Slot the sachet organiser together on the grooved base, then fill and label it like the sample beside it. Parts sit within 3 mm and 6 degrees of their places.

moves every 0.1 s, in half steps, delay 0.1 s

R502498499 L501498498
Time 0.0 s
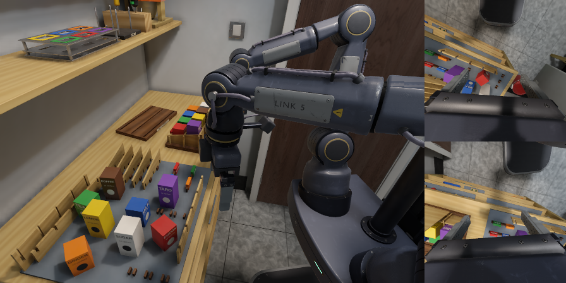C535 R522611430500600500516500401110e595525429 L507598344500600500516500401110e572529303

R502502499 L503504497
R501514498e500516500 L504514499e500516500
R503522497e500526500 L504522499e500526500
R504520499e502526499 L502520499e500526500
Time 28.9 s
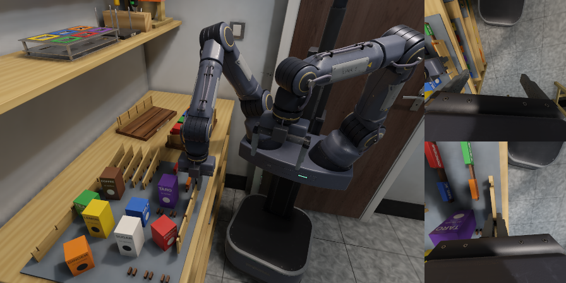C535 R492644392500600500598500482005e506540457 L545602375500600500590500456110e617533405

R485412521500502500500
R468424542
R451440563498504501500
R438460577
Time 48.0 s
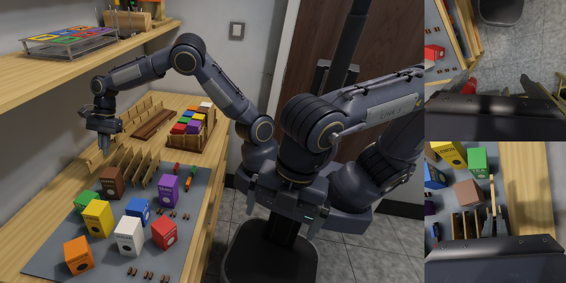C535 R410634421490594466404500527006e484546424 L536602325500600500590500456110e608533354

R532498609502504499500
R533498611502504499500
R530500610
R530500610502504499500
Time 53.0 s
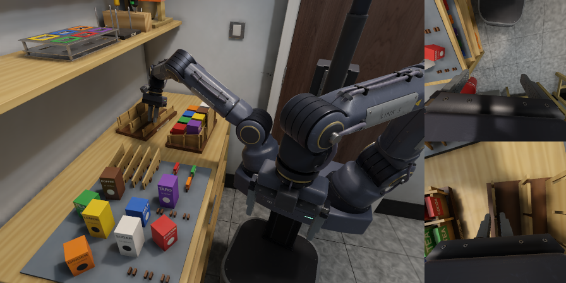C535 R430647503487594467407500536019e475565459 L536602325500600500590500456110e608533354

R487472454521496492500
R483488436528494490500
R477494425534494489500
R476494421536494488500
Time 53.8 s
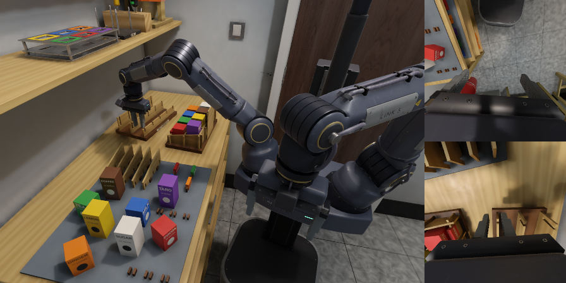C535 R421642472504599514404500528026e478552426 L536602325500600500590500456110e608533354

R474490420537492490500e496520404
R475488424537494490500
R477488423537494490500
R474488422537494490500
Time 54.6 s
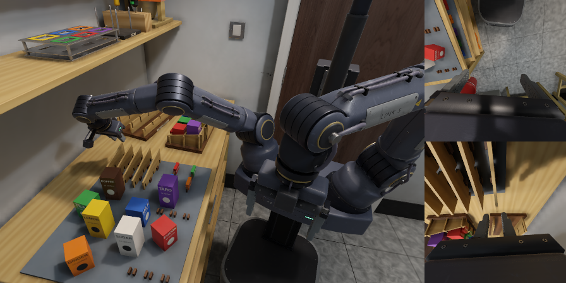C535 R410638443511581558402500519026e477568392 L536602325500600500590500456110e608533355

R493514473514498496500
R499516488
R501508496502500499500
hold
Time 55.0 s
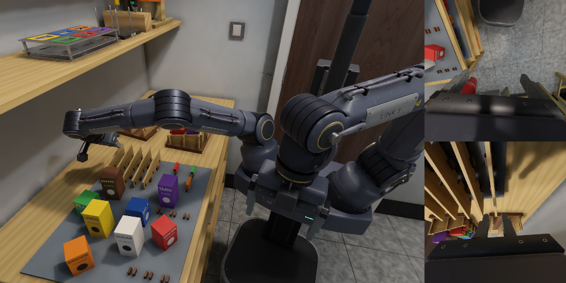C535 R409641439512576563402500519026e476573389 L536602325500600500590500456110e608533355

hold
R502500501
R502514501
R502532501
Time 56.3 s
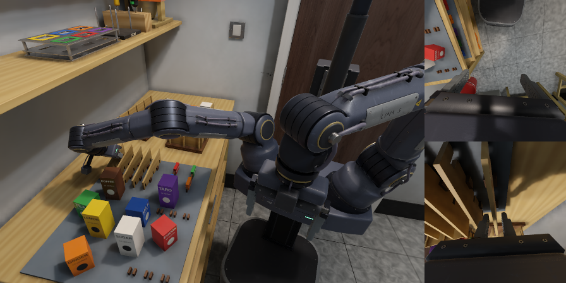C535 R409654439512576563402500519026e474580387 L536602325500600500590500456110e608533355

hold
hold
hold
hold
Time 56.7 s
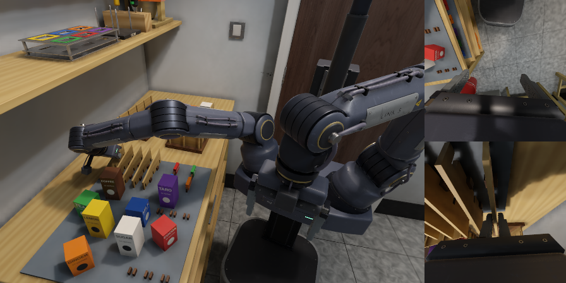C535 R409654438512576563402500518006e474580387 L536602325500600500590500456110e608533355

hold
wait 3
R502480501
R503458503
R505440509501496502500
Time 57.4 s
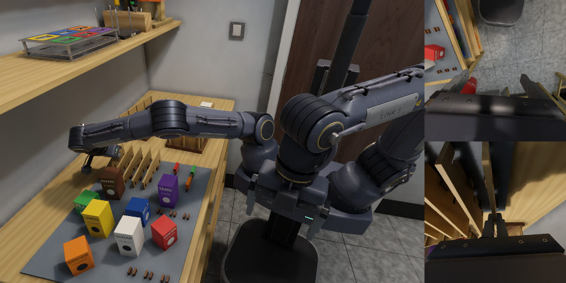C535 R409651438512576563402500518005e474578388 L536602325500600500590500456110e608533355

R504434524500492500500
R505436548500480500500
R504442576500470500500
R505450588500464500500
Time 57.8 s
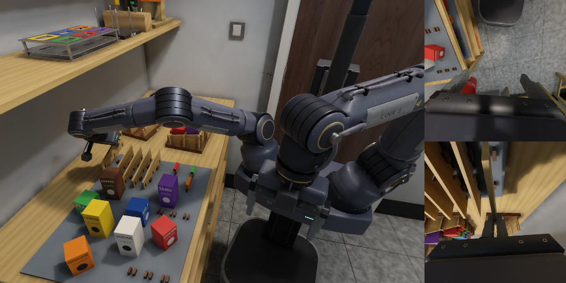C535 R409639445505576564400500508005e479566391 L536602325500600500590500456110e608533355

R505454592500462500500
R506470590500460500500
R506482590501460502500
R506490590501462502500
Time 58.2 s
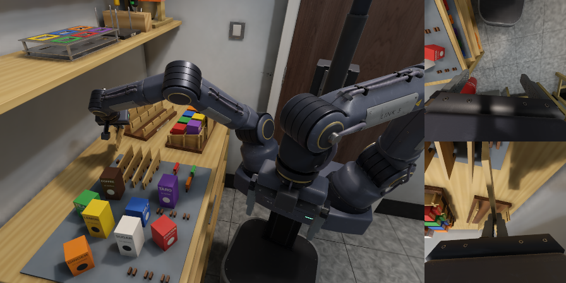C535 R410632464487577563402500480005e484554400 L536602325500600500590500456110e608533354

R505492588500462500500
R505492588500462500500
R505492588500462500500
R507492587500462500500
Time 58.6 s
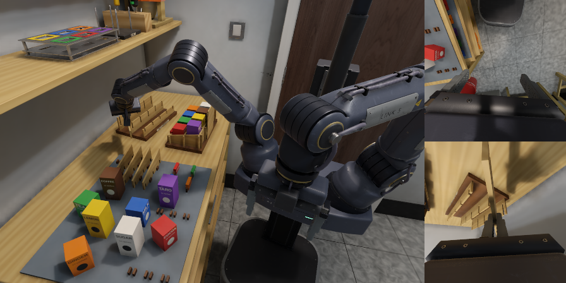C535 R410630483471577557411500454005e486546416 L536602325500600500590500456110e608533354

R507492587500462500500
R508492581501464502500
R506492575501464502500e521488592
R506492573500466500500e519494584
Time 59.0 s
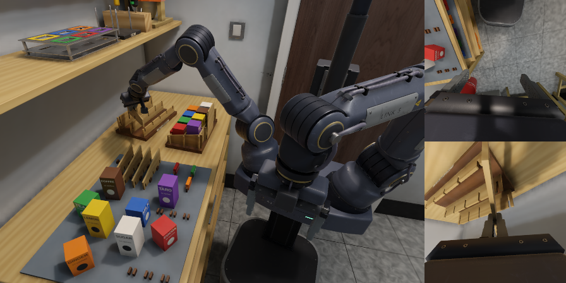C535 R411630500456576548426500432005e490541436 L536602325500600500590500456110e608533354

R507492573500468500500e517502578
R507492573500468500500e514506575
R509492576500464500500e513514577
R509494576500464500500
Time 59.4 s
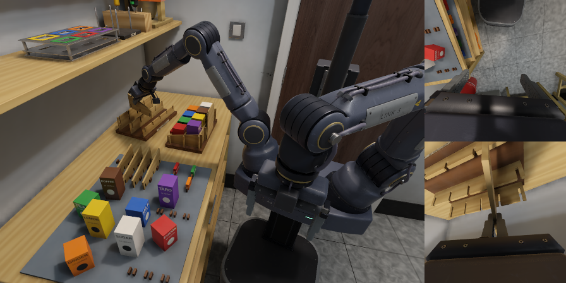C535 R411628514447577536444500417005e493542452 L536602325500600500590500456110e608533354

R509498572500468500500
R507504554501474502500
R507516533502484501500
R505522517502492499500
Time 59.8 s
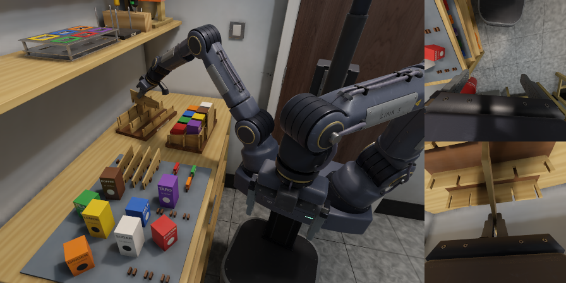C535 R412629527440576524462500407005e494547463 L536602325500600500590500456110e608533354

R504514505500498500500
hold
hold
hold
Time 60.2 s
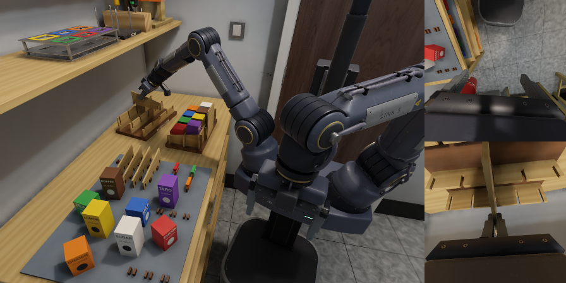C535 R412632529440576523464500407005e494548465 L536602325500600500590500456110e608533354

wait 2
R502500499
hold
R502500499
hold
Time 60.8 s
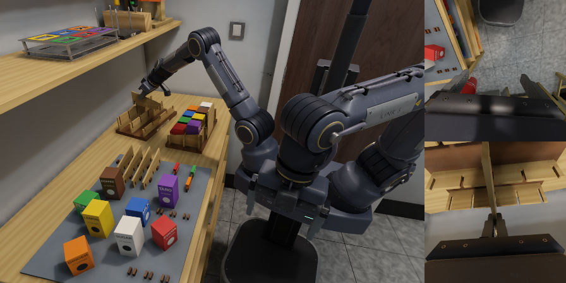C535 R412632529440576523464500407005e494548465 L536602325500600500590500456110e608533354

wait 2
R502500499
R502504499
R502508499
R502510501
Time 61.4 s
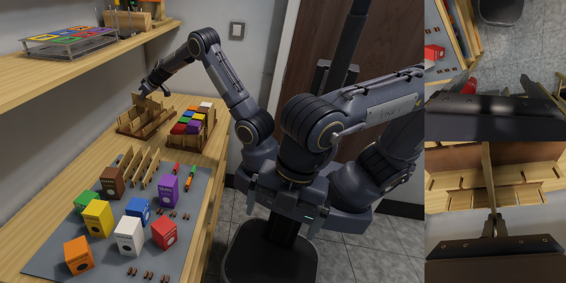C535 R412633528440576523464500407005e493548465 L536602325500600500590500456110e608533354

R502510501
R502510501
R502508501
R502510499
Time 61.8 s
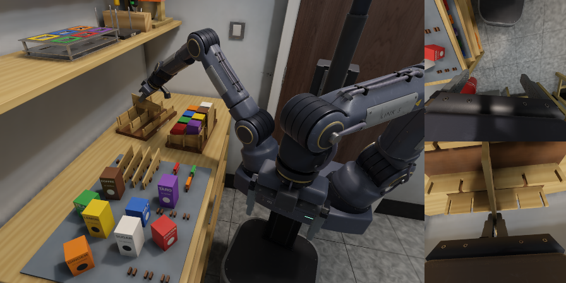C535 R412635529440576523464500407005e493549466 L536602325500600500590500456110e608533354

R504510499
R504510499
R502508501
R502510501
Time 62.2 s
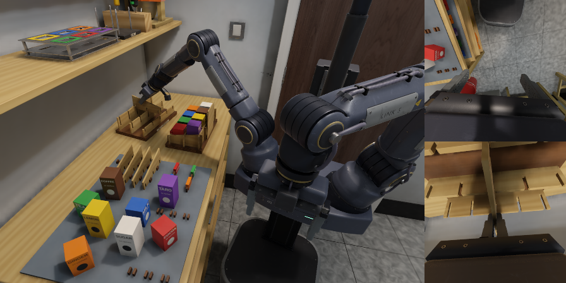C535 R412638529440576523464500407005e493550467 L536602325500600500590500456110e608533354

R502508501
R502508499
R502510499
R502510499
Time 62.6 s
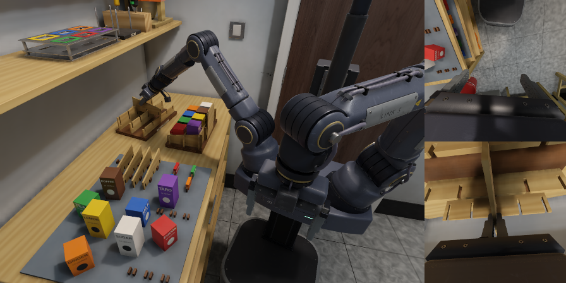C535 R412640529440576523464500407005e492551468 L536602325500600500590500456110e608533354

R502510501
R502510501
R502510499
R502510499
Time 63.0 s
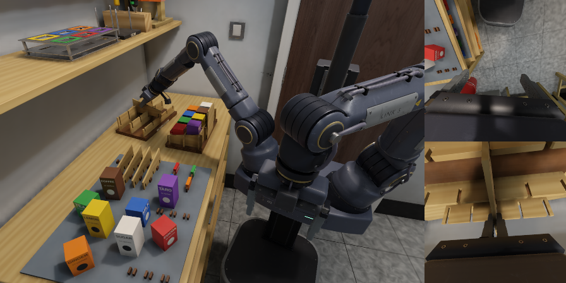C535 R412643529440576523464500407005e492552469 L536602325500600500590500456110e608533354

R504510499
R504510501
R502508501
R502510499
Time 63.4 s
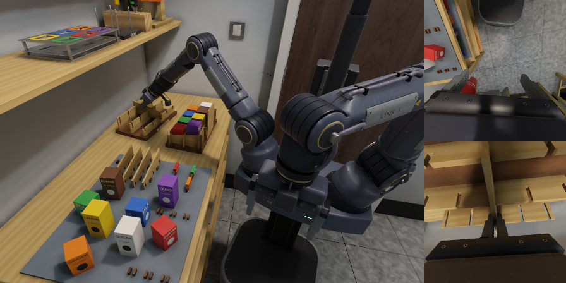C535 R412645529440576523464500407005e492553470 L536602325500600500590500456110e608533354

R502510499
R502510499
R502508501
R502508501
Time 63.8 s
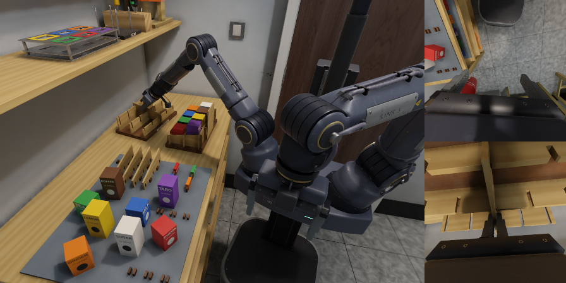C535 R412648529440576523464500407005e491554471 L536602325500600500590500456110e608533354

R502510501
R502510499
R502510499
R502510499
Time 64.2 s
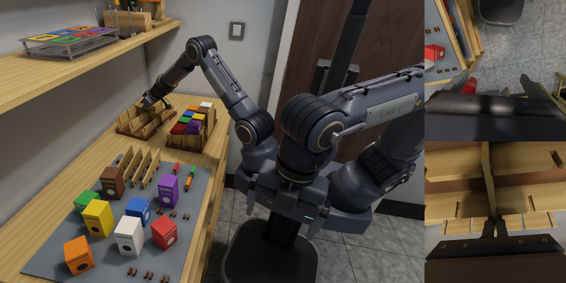C535 R412650529440576523464500407005e491556473 L536602325500600500590500456110e608533354

R502506499
hold
hold
R502500499500500500513
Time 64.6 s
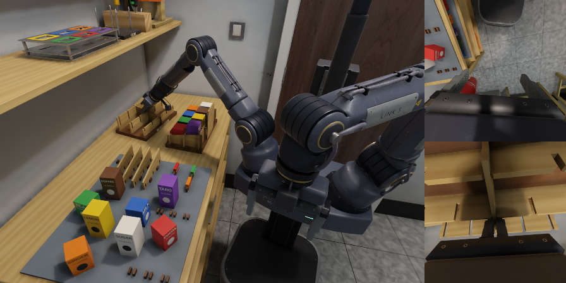C535 R412651529440576523464500407005e491556473 L536602325500600500590500456110e608533354

hold
hold
hold
R502498501
hold
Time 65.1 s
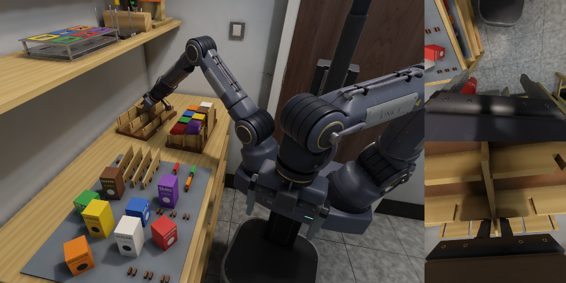C535 R412651529440576523464500407018e491556473 L536602325500600500590500456110e608533354

R502490501
R502468499
R501442498
R502428493500502500500
